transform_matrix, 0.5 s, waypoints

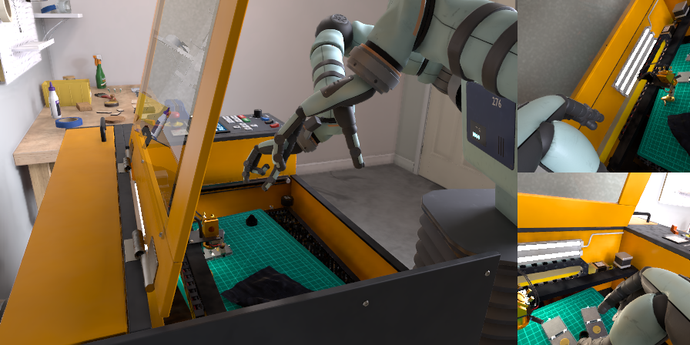R 557 21 148, 37 47 -80, 84 -53 7, 20, tips 13 17 104, 13 62 105, 5 37 63. L 462 269 282, 0 0 -100, -100 0 0, 81, tips 13 10 103, 18 -89 104, 3 -90 105. Camera 521 774 459, 4 -93 -36, -100 -4 0
right matrix: 0.390 0.843 0.371 0.557 0.701 -0.533 0.475 0.021 0.598 0.075 -0.798 0.148; gripper: 0.020; thumb: 0.013 0.017 0.104; index: 0.013 0.062 0.105; middle: 0.005 0.037 0.063
left matrix: 0.001 -1.000 -0.002 0.462 -1.000 -0.001 0.000 0.269 0.000 0.002 -1.000 0.282; gripper: 0.081; thumb: 0.013 0.010 0.103; index: 0.018 -0.089 0.104; middle: 0.003 -0.090 0.105

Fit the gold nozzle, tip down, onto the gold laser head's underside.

right matrix: 0.440 0.630 0.640 0.609 0.303 -0.775 0.555 0.122 0.846 -0.050 -0.532 0.029
left matrix: 0.000 -1.000 -0.001 0.462 -1.000 0.000 -0.001 0.270 0.001 0.001 -1.000 0.282
